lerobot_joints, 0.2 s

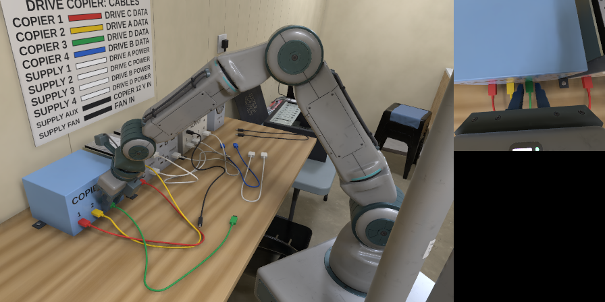R joints -46 31 10 99 -31 27 42, 452 477 40, 37 27 -89, 58 -81 0, 23. Torso joints 579. Base. Camera -249 565 548, 76 -45 -47, -48 -88 6
{"j1.pos": -45.8, "j2.pos": 31.2, "j3.pos": 10.3, "j4.pos": 99.4, "j5.pos": -30.6, "j6.pos": 26.7, "j7.pos": 42.4, "grip.pos": 21, "t1.pos": 579.4, "forward.pos": 0.0, "left.pos": 0.0, "turn_left.pos": 0.0}

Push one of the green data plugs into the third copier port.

{"j1.pos": -45.8, "j2.pos": 31.0, "j3.pos": 10.2, "j4.pos": 99.8, "j5.pos": -30.7, "j6.pos": 26.6, "j7.pos": 42.5, "grip.pos": 27, "t1.pos": 579.4, "forward.pos": -0.3, "left.pos": 0.0, "turn_left.pos": 0.0}
